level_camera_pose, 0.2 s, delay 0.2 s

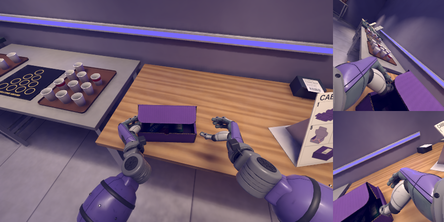R 157 437 297, -59 55 59, 69 -2 72, 63, tips 15 8 124, 21 86 125, 4 86 125, -12 86 121. L -117 469 363, 34 28 90, 94 0 -35, 0, tips 15 -36 125, 20 -50 126, 4 -50 124, -13 -49 120. Base. Head 0 49. Camera 589, 0 76 65, 100 0 0
R539609324441555559569498572063t500500500i500500500m500500500r500500500 L471617341534528590594500465000t500500500i500500500m500500500r500500500 B500500500 E500500

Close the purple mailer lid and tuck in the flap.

R537593329447583516533503594063t500499500i500500499 Lt503489496i500509496m500501499
